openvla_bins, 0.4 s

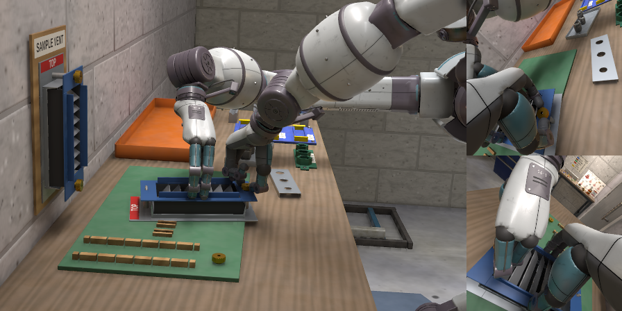R -75 55 1458, -8 96 25, 13 26 -96, 97, tips 21 0 153, 30 117 154, 6 118 154. L 27 73 1474, -6 96 29, 62 26 -74, 12, tips 24 -35 133, 26 -82 135, 9 -55 93. Base. Camera 512, 5 -96 -26

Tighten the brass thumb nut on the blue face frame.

128 128 128 128 128 128 176 128 128 128 128 128 128 128 128 128 128 130 128 130 106 123 26 128 128 128 128 128 128 128 128 128 128 128 128
